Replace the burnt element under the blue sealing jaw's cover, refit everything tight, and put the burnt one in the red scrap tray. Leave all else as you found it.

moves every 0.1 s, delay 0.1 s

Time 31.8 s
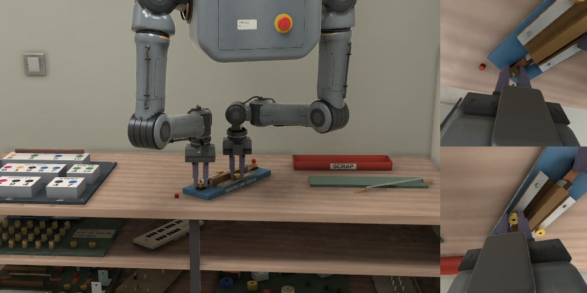C516 R510673769500600500401500485021e575608714 L480673749500600500600500509020e450606665

R501500500500445500500 L500500500500446500500
R501500500500445500510 L501500500500446500511e509503511
R501500500500445500506 L500500500500445500500
R501500500500453500500 L501500500500453500500
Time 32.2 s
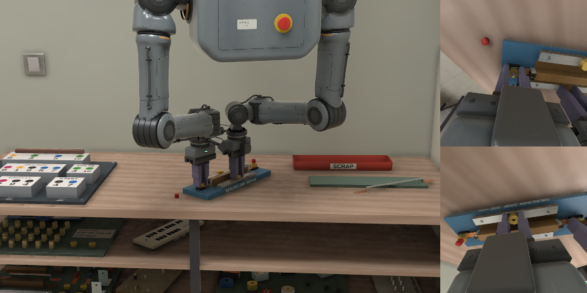C516 R510673769500600500444500417021e574607718 L480673749500600500561500580020e453607669

R501500500500491500500 L501500500500491500500
R500499500500533501500 L501500500500532500500
R499500498500552501500 L499501499500552500500
R500500500500555500500 L499501499500555500500
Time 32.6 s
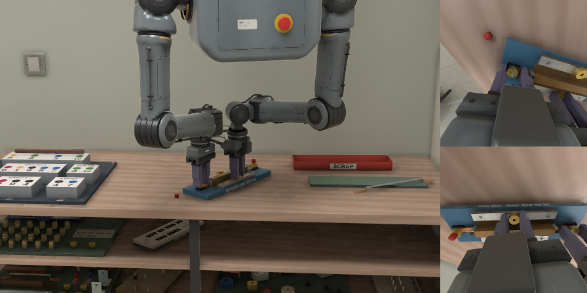C516 R510673769500600500440500420027e574607720 L480673749500600500564500577031e454607670

R500500501500555500500 L500499500500555500500
R500500501500554500500 L500499500500555500500
R500500500500554500500 L499500500500554500500
R500500500500554500500 L501500500500554499500
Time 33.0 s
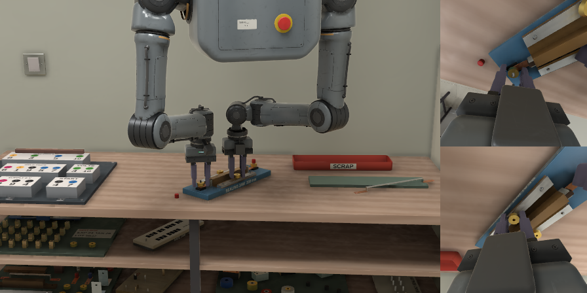C516 R510673769500600499400500490027e575608714 L480673749499600500600501503031e450606667

R500500500500554499500 L500500500500555500500
R500500500500554499500 L500500500500554500500
R500500501501555500500 L500500500500554500500
R500500500501555500500 L501500500500554500500
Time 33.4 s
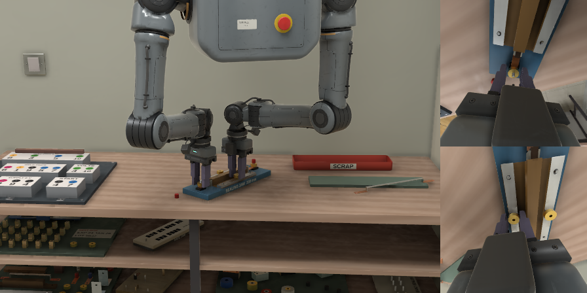C516 R510673769500600499426500567027e576608710 L480673749499600500570500429031e449606665

R500500500500554500500 L500500500500554500500
R499500500500554500500 L499500501500554500500
R499500500500554500500 L500500500500554500500
R501500500500554500500 L501500500499555500500
